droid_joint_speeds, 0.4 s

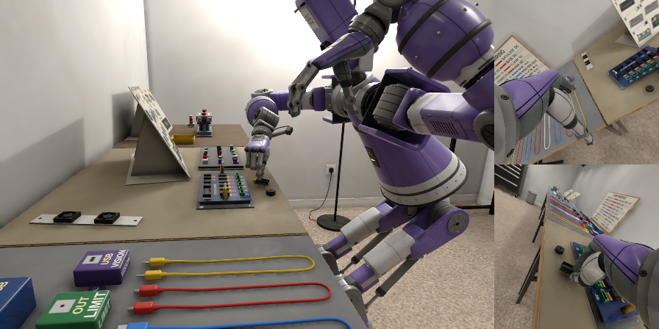R joints 120 42 -99 130 -132 34 -137, 420 58 27, 8 31 -95, 41 86 31, 0, tips 15 37 123, 17 52 124, 7 45 63, -10 43 56. L joints 147 97 -61 127 100 -100 31, 348 367 259, 0 0 -100, -100 0 0, 96, tips 15 12 123, 21 -106 124, 4 -106 125, -13 -107 122. Torso joints 280. Base. Camera 565 965 317, -11 -96 -26, -99 12 1

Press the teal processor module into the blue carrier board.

[-0.03, 0.00, -0.01, -0.01, -0.03, -0.01, 0.00, 1.00, 0.000, 0.000, 0.000, 0.000, 0.000, 0.000, 0.000, 0.000, 0.000, 0.000, 0.000, 0.000, 0.00, 0.00, 0.00, 0.00, 0.00, 0.00, 0.00, 0.00, 0.000, 0.000, 0.000, 0.000, 0.000, 0.000, 0.000, 0.000, 0.000, 0.000, 0.000, 0.000, 0.000, 0.000, 0.000, 0.000]
